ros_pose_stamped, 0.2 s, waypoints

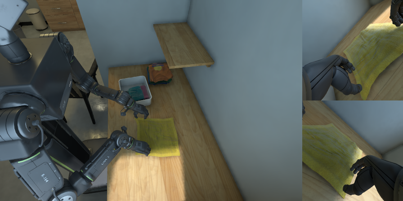R 417 -157 38, 0 0 -100, 99 -12 0, 40, tips 13 13 105, 18 66 105, 3 65 105, -11 66 102, -23 68 92. L 431 54 44, -1 0 -100, -99 15 1, 40, tips 13 -13 104, 18 -66 105, 4 -66 105, -10 -67 102, -23 -68 92. Base. Camera 417 -461 864, 9 62 -78, 99 -13 2
right_pose: {position: {x: 0.4172, y: -0.1568, z: 0.0376}, orientation: {x: 0.749, y: 0.663, z: -0.002, w: 0.001}}
right_gripper: {position: 0.0403}
right_thumb: {thumb_x: 0.0130, thumb_y: 0.0128, thumb_z: 0.1046}
right_index: {index_x: 0.0176, index_y: 0.0658, index_z: 0.1053}
right_middle: {middle_x: 0.0035, middle_y: 0.0655, middle_z: 0.1053}
right_ring: {ring_x: -0.0105, ring_y: 0.0660, ring_z: 0.1023}
right_little: {little_x: -0.0233, little_y: 0.0677, little_z: 0.0915}
left_pose: {position: {x: 0.4308, y: 0.0535, z: 0.0436}, orientation: {x: 0.653, y: -0.757, z: -0.002, w: 0.002}}
left_gripper: {position: 0.0399}
left_thumb: {thumb_x: 0.0126, thumb_y: -0.0132, thumb_z: 0.1044}
left_index: {index_x: 0.0176, index_y: -0.0656, index_z: 0.1055}
left_middle: {middle_x: 0.0035, middle_y: -0.0658, middle_z: 0.1050}
left_ring: {ring_x: -0.0104, ring_y: -0.0665, ring_z: 0.1022}
left_little: {little_x: -0.0228, little_y: -0.0679, little_z: 0.0920}
base: {forward: 0.0000, left: 0.0000, turn_left: 0.000}

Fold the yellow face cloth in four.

right_pose: {position: {x: 0.4173, y: -0.1567, z: 0.0376}, orientation: {x: 0.749, y: 0.663, z: -0.002, w: 0.001}}
right_thumb: {thumb_x: 0.0129, thumb_y: 0.0130, thumb_z: 0.1046}
right_index: {index_x: 0.0179, index_y: 0.0655, index_z: 0.1053}
right_middle: {middle_x: 0.0034, middle_y: 0.0662, middle_z: 0.1045}
right_ring: {ring_x: -0.0108, ring_y: 0.0656, ring_z: 0.1023}
right_little: {little_x: -0.0232, little_y: 0.0677, little_z: 0.0915}
left_pose: {position: {x: 0.4307, y: 0.0507, z: 0.0376}, orientation: {x: 0.652, y: -0.758, z: 0.000, w: 0.002}}
left_gripper: {position: 0.0402}
left_thumb: {thumb_x: 0.0127, thumb_y: -0.0137, thumb_z: 0.1044}
left_index: {index_x: 0.0176, index_y: -0.0654, index_z: 0.1055}
left_middle: {middle_x: 0.0035, middle_y: -0.0659, middle_z: 0.1050}
left_ring: {ring_x: -0.0105, ring_y: -0.0664, ring_z: 0.1022}
left_little: {little_x: -0.0228, little_y: -0.0678, little_z: 0.0920}
base: {forward: -0.0001, left: 0.0000, turn_left: 0.000}
